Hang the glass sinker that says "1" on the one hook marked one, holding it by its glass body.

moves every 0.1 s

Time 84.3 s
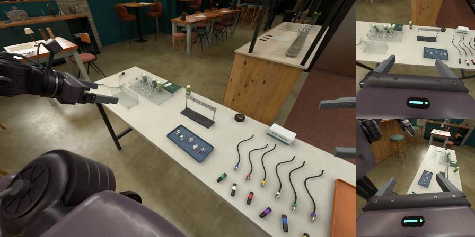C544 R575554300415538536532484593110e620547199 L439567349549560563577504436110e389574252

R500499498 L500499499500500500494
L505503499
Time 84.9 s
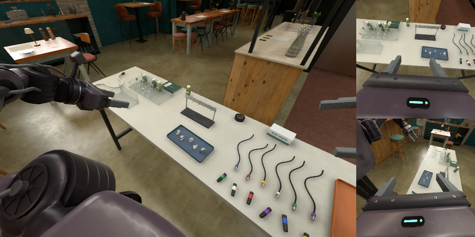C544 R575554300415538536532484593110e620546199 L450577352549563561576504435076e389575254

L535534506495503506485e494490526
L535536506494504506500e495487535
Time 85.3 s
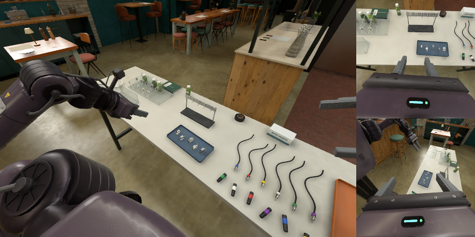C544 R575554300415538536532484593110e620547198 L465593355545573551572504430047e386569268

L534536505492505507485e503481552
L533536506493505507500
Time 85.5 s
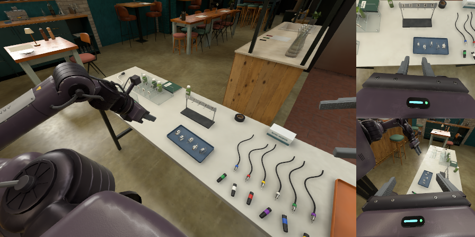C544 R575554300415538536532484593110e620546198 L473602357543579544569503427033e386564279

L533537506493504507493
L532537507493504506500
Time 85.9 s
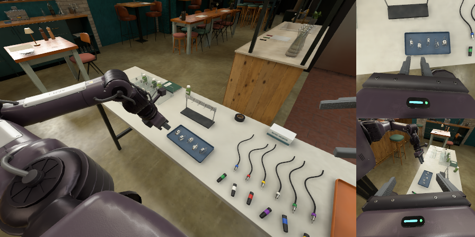C544 R575554300415538536532484593110e620547198 L487619361538587532563501422026e393557302

L528537508496503504500
L523534508497502502500
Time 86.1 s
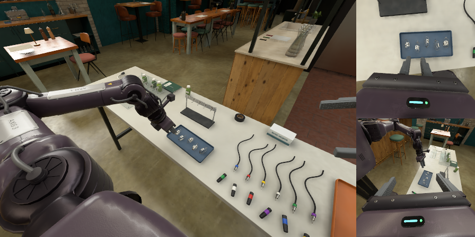C544 R575554300415538536532484593110e620547198 L493627363536589529562500421026e399555311

L518528507
L512520505
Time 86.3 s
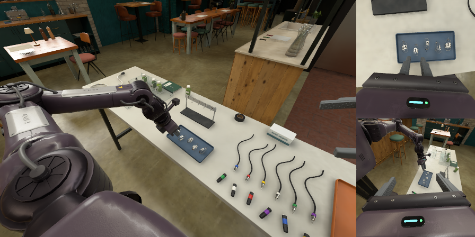C544 R575554300415538536532484593110e619547198 L496632364536589528561500421026e403555316

L507514503
L504507502
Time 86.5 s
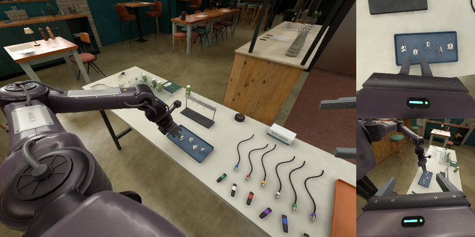C544 R575554300415538536532484593110e620547198 L498636365536589528561500421026e405555318

L502502500
hold
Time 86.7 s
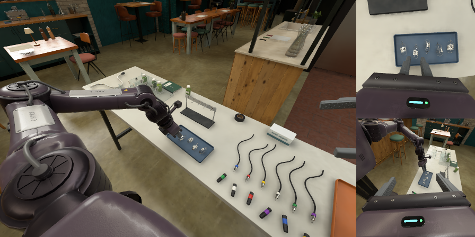C544 R575554300415538536532484593110e620547198 L498637365536589528561500421026e406555319

hold
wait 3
L500497498
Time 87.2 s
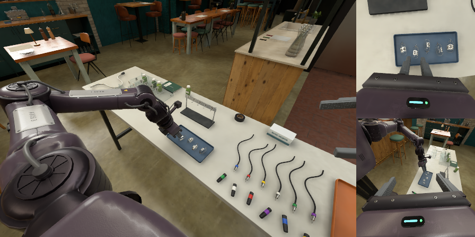C544 R575554300415538536532484593110e620547198 L498637365536589528561500421026e406555319

hold
hold
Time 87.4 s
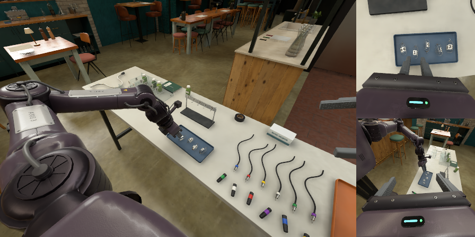C544 R575554300415538536532484593110e620547198 L498636365536589528561500421026e406555319

L500500499
L502504501
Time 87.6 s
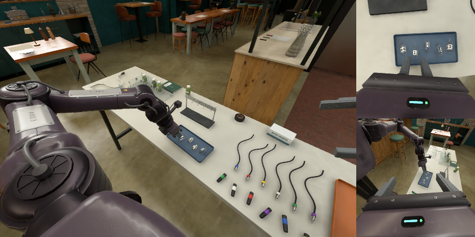C544 R575554300415538536532484593110e620547198 L498636365536589528562500421026e406555319

L505509504
L506513505
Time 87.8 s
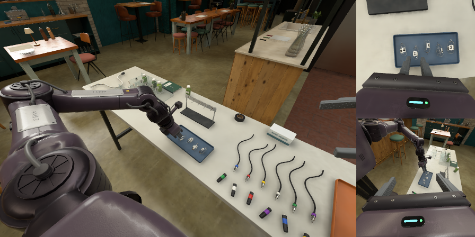C544 R575554300415538536532484593110e620547198 L499638366536589528562500421026e407556320

L507515505
L507515504
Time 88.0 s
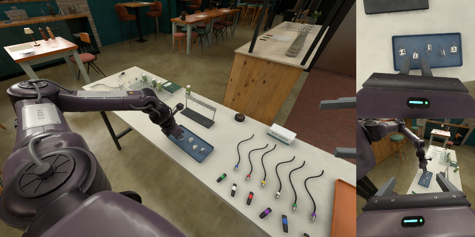C544 R575554300415538536532484593110e619547198 L501642368536589528561500421026e409556322

L506513504
L505511503
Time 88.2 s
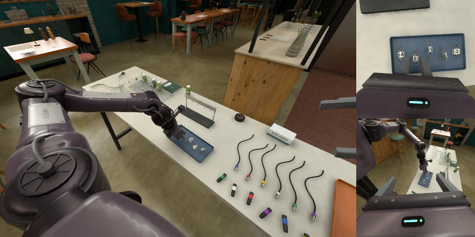C544 R575554300415538536532484593110e619547198 L502645369536589528561500421026e411557324

L504509502
L502506501
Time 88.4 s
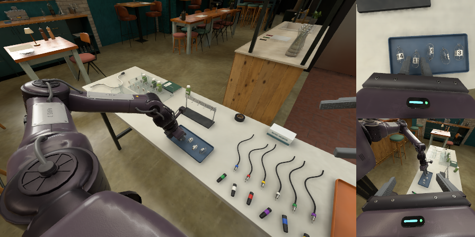C544 R575554300415538536532484593110e619547198 L503648370536589528561500421026e413557325

L501503500
L501501499
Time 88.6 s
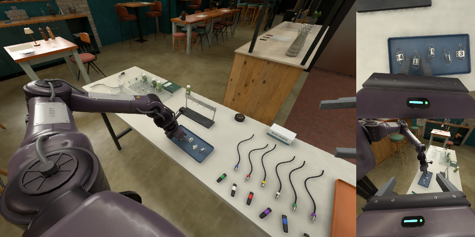C544 R575554300415538536532484593110e619547198 L503649370536589528562500421026e413557325

hold
hold
L499499499500500500489
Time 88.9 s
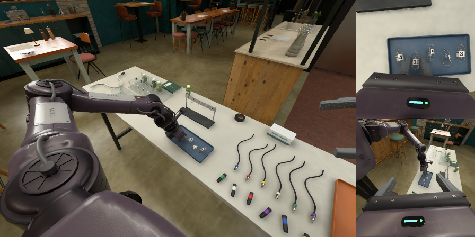C544 R575554300415538536532484593110e619547198 L504649370536589528561500421026e413558325

hold
hold
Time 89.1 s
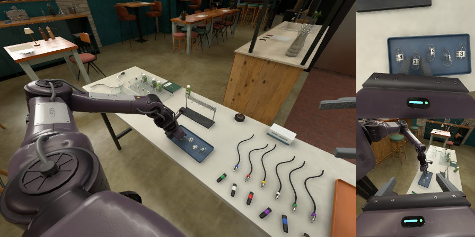C544 R575554300415538536532484593110e619547198 L503649370536589528561500421025e413558325

hold
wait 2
L500498499500500500496
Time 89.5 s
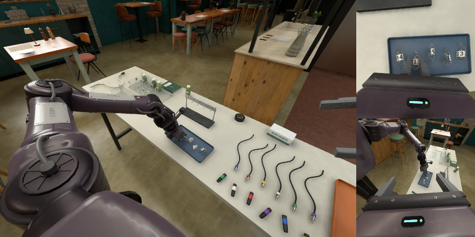C544 R575554300415538536532484593110e620547198 L503649370536589528561500421019e413558325

hold
L500499499
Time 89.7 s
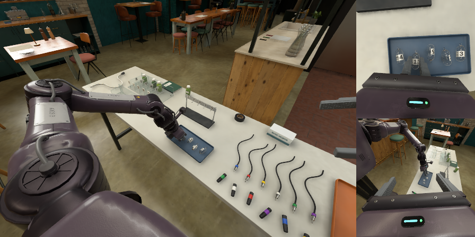C544 R575554300415538536532484593110e619547198 L504649370536589528561500421019e413557325

hold
hold
L500491500
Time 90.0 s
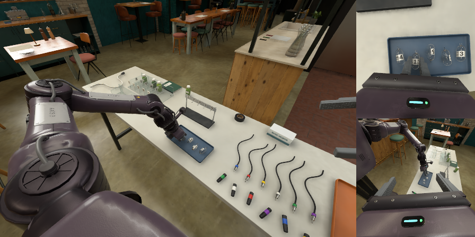C544 R575554300415538536532484593110e619547198 L503649370536589528561500421019e413557325

L499482503501499500500
L498477511504498498500
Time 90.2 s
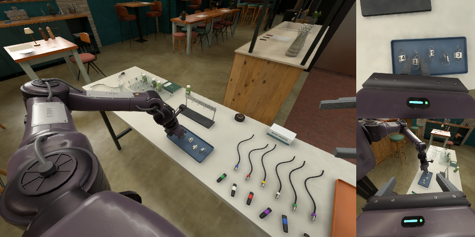C544 R575554300415538536532484593110e619547198 L503645371536589528562500421019e413557325

L497476519507497495500
L497480522510496492500
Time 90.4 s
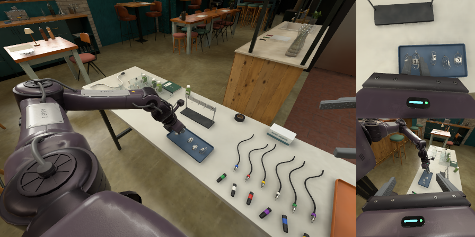C544 R575554300415538536532484593110e619547198 L502639377539585536564502424019e410556323

L498486521512495490500
L498489520512494489500
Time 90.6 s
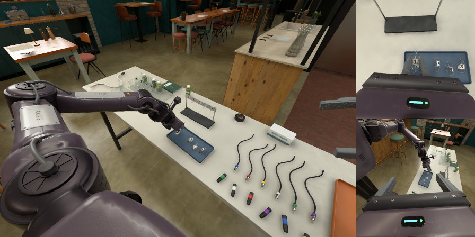C544 R575554300415538536532484593110e620547198 L502636381544578545568504427019e407556320

L499490520512494489500
L499491520512495489500
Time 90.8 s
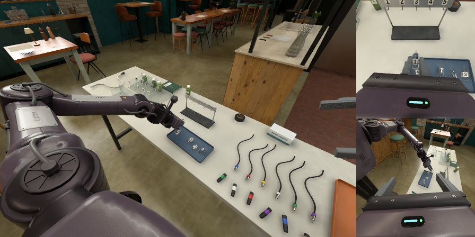C544 R575554300415538536532484593110e620547198 L502635386548570554571505430019e406556318

L499491520513495489500
L499492520513495488500
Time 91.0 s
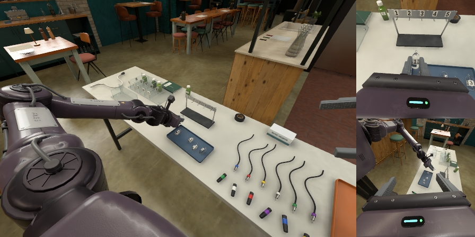C544 R575554300415538536532484593110e620547198 L502633391551560562574505433019e405556317

L499493520512495488500
L500493520512495489500
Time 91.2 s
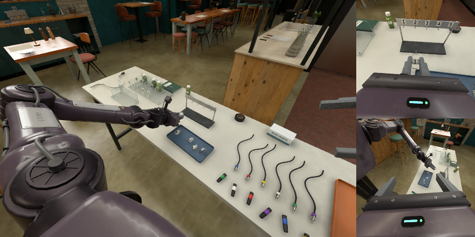C544 R575554300415538536532484593110e620547198 L501632396553549569577504437019e405557318

L501493520512495489500
L501494520512496488500
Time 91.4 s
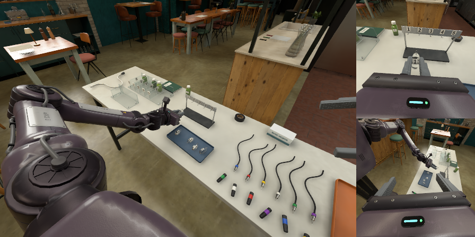C544 R575554300415538536532484593110e620547198 L502630401555538574580503440019e407558320

L502495520513496488500e521509518
L503495521512496489500e526511520
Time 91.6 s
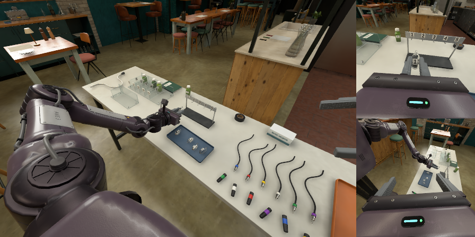C544 R575554300415538536532484593110e620546198 L502630405555526579582502442019e411560323

L504494523511496489500
L506498521508498492500
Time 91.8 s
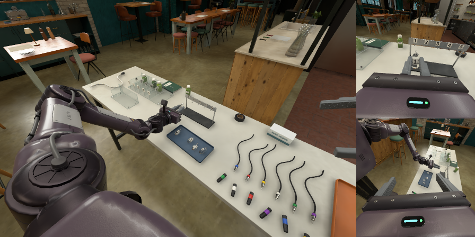C544 R575554300415538536532484593110e620546198 L503629411555516582583500444019e417563327

L508499521505499495500
L508500516
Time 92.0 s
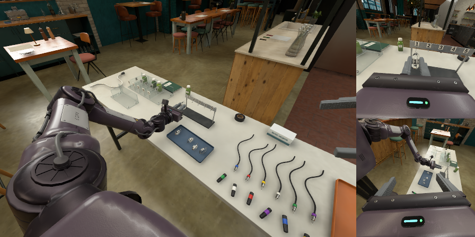C544 R575554300415538536532484593110e619546197 L505630415555512583583499445019e421565330

L506500508
L503498503501499500500
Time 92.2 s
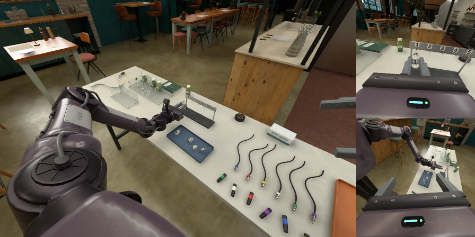C544 R575554300415538536532484593110e619547197 L506630417555512583583499445019e423566331

hold
L500499498500500500500
hold
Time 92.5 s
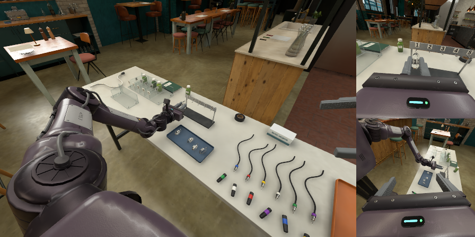C544 R575554300415538536532484593110e620547198 L506630417554512583584499445019e424567331

L500499499
L501498501
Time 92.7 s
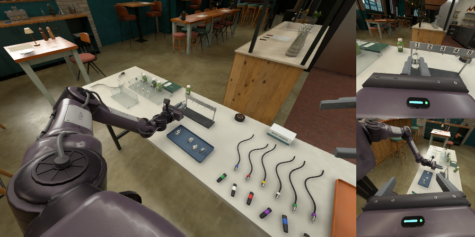C544 R575554300415538536532484593110e620547198 L506630417554512583584499445019e424567331

L502498503
L503499504
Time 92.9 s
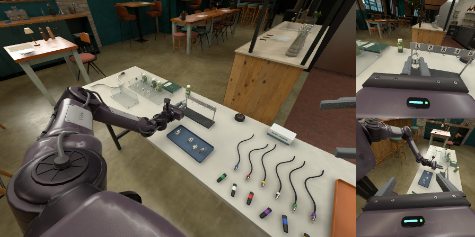C544 R575554300415538536532484593110e620547198 L506630419554512583584499445019e424567331

L503500503
L502500501
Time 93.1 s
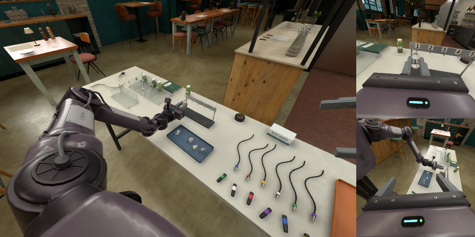C544 R575554300415538536532484593110e619547198 L507630419555512583584499445019e425567332

L502500501
L502500500
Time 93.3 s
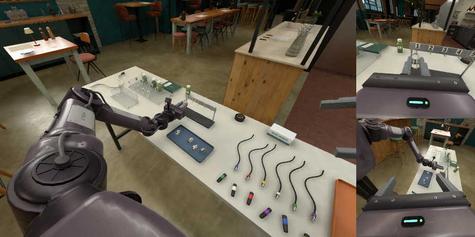C544 R575554300415538536532484593110e619547198 L507630420555512583584499445019e426567332

L502500500
L501500500
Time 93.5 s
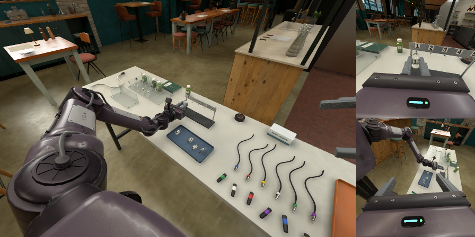C544 R575554300415538536532484593110e619547198 L508631420555512583584499445019e426568332

L502500501
L502501501
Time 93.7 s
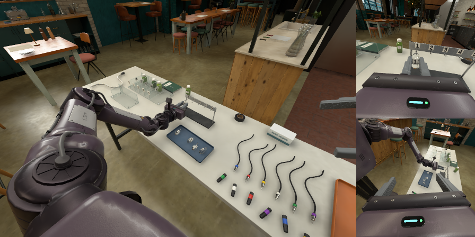C544 R575554300415538536532484593110e619547198 L508631421555512583584499445019e427568332

L502501501
L501500500
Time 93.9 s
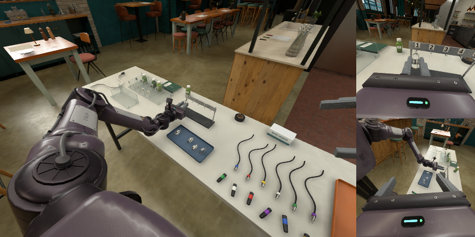C544 R575554300415538536532484593110e619547197 L509632421555512583584499445019e428569332

L501500500
L501500500
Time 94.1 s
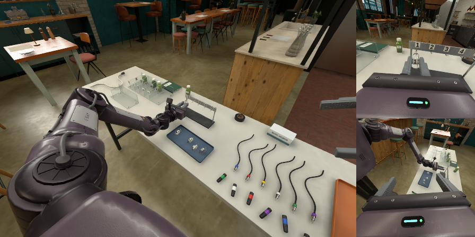C544 R575554300415538536532484593110e619547198 L509632422554512583584499445019e428569333

L502499500
hold
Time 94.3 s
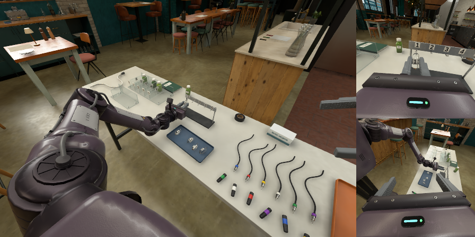C544 R575554300415538536532484593110e619547198 L509632422554512583584499445019e428569333

hold
hold
L500499498500500500513
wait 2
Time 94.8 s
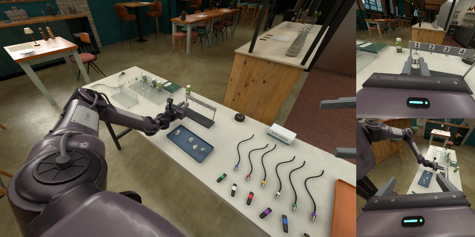C544 R575554300415538536532484593110e619547198 L509632422554512583584499445019e429569333

hold
hold
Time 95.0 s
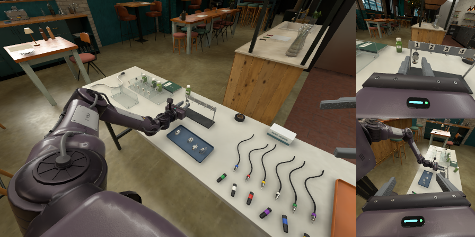C544 R575554300415538536532484593110e619547198 L509632422554512583584499445032e428569333

L500498499
L498498497
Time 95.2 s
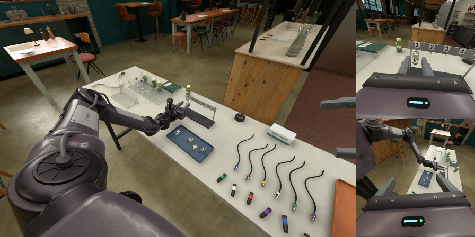C544 R575554300415538536532484593110e619547197 L509632422554512583584499445032e428569333

L495497492
L491496486
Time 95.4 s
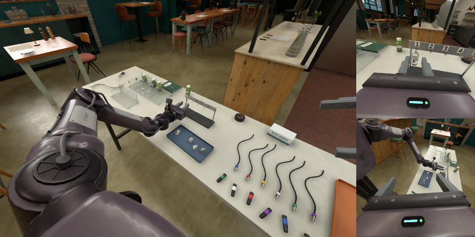C544 R575554300415538536532484593110e619547197 L508632420554512583584499445032e427569332

L488493482
L485489479
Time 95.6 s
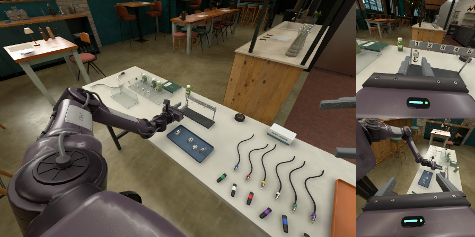C544 R575554300415538536532484593110e619547197 L505630416554512583584499445032e424567331

L483484476
L484481476
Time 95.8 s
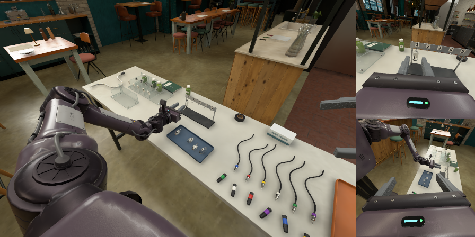C544 R575554300415538536532484593110e620547198 L501626410554512583584499445032e418565328

L487479480
L491481485
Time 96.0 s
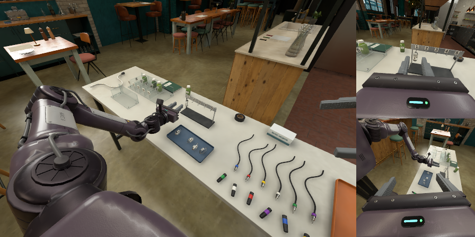C544 R575554300415538536532484593110e620547198 L499622407554512583584499445032e413562325

L494484490
L497489494
